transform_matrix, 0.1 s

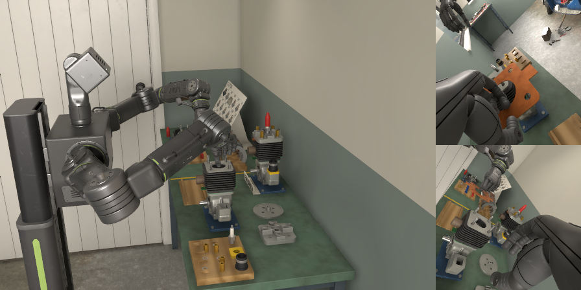R 446 -223 312, 12 29 -95, 36 88 31, 34, tips 13 16 104, 18 63 105, 4 62 105, -11 63 102, -23 64 92. L 441 147 238, -1 -3 -100, 1 100 -4, 6, tips 15 -25 90, 15 -51 91, 5 -37 57, -8 -35 50, -18 -34 45. Base. Camera 230 -1392 776, 17 93 -34, 98 -18 -2
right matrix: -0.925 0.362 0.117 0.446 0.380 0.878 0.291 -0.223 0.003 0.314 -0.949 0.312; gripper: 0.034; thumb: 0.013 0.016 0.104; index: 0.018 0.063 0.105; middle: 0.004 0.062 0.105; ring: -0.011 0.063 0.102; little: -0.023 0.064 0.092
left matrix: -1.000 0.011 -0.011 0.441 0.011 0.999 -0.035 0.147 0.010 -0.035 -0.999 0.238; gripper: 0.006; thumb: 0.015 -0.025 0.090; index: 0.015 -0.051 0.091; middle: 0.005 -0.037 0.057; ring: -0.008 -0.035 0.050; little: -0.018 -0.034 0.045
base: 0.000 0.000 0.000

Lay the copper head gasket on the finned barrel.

right matrix: -0.925 0.362 0.118 0.446 0.380 0.878 0.292 -0.223 0.002 0.315 -0.949 0.312; thumb: 0.012 0.015 0.104; index: 0.018 0.062 0.105; middle: 0.004 0.063 0.105
left matrix: -1.000 0.013 -0.016 0.462 0.014 0.998 -0.056 0.091 0.015 -0.056 -0.998 0.254; gripper: 0.000; thumb: 0.014 -0.028 0.089; index: 0.016 -0.048 0.089; ring: -0.009 -0.034 0.050; little: -0.018 -0.033 0.046
